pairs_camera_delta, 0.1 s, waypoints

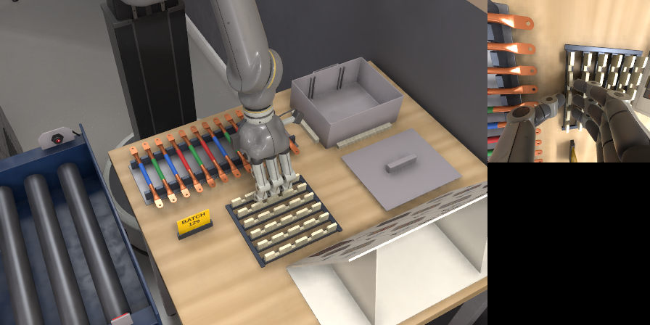R 47 46 1076, 10 78 62, 44 52 -73, 12, tips 0 -19 175, 30 17 178, 0 17 178, -30 17 178. Base. Camera 1714, -1 -66 -75

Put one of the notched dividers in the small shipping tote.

position x=+0 y=+4 z=+3 rotation rx=-0.1 ry=+0.0 rz=+0.0 grip=+1 thumb thumb_x=+0 thumb_y=+0 thumb_z=+0 index index_x=+0 index_y=+0 index_z=+0 middle middle_x=+0 middle_y=+1 middle_z=+0 ring ring_x=+0 ring_y=+1 ring_z=+0 | base forward=+1 left=+0 turn_left=+0.0
